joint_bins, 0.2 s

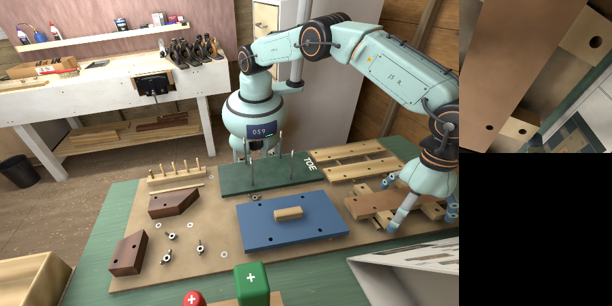R joints -19 59 46 -3 68 20, 634 218 42, 0 0 -100, 100 -1 0, 142, tips 0 -81 146, 70 40 147, -70 40 147. Torso joints 285. Base. Camera 917 -215 522, -79 5 -61, 14 98 -11

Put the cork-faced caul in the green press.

128 129 128 128 127 128 255 128 128 128 128 128 128 128 128 128 128 128 128 128
